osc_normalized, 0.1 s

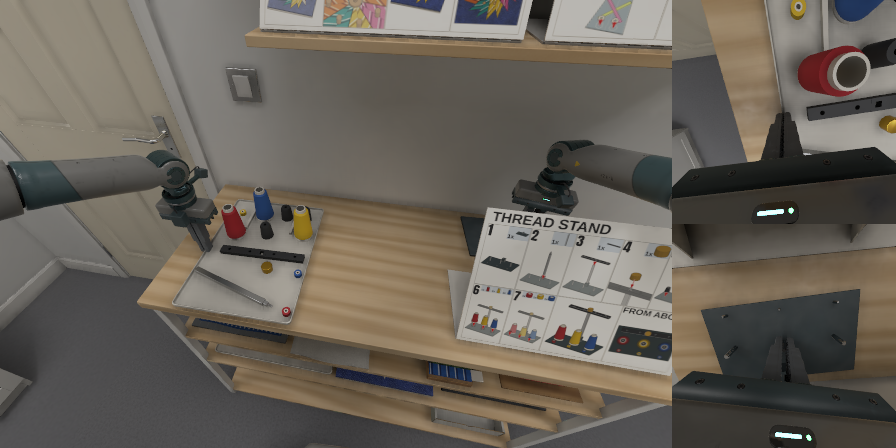R 739 -457 31, 0 0 -100, 30 95 0, 8. L 613 430 19, 0 0 -100, -6 -100 0, 3. Base. Head 6 45. Camera 135 9 631, 70 7 -71, 10 -99 0

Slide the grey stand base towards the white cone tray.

[-0.005, 0.054, 0.004, 0.001, 0.000, 0.028, 1.00, 0.001, -0.003, 0.001, 0.000, 0.000, 0.000, 1.00, 0.000, 0.000, 0.000, 0.000, 0.000]
